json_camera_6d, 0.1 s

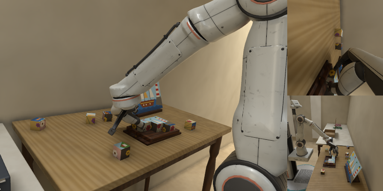R -32 122 853, 49 55 68, -69 -24 68, 30, tips 21 31 176, 21 103 178, 9 62 105, -14 57 94, -30 56 84. Base. Camera 349, 11 -97 -21
{"arm": {"position": [-0.032, 0.122, 0.853], "rotation": [-0.536, 0.802, -0.263, -0.690, -0.237, 0.683], "gripper": 0.030, "thumb": [0.021, 0.031, 0.176], "index": [0.021, 0.103, 0.178], "middle": [0.009, 0.062, 0.105], "ring": [-0.014, 0.057, 0.094], "little": [-0.030, 0.056, 0.084]}, "base": [0.000, 0.000, 0.000]}

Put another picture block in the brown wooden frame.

{"arm": {"position": [-0.031, 0.116, 0.853], "rotation": [-0.537, 0.802, -0.264, -0.690, -0.237, 0.684], "gripper": 0.030, "thumb": [0.021, 0.031, 0.176], "index": [0.021, 0.102, 0.178], "middle": [0.009, 0.062, 0.105], "ring": [-0.015, 0.057, 0.094], "little": [-0.030, 0.056, 0.084]}, "base": [0.000, 0.000, 0.000]}
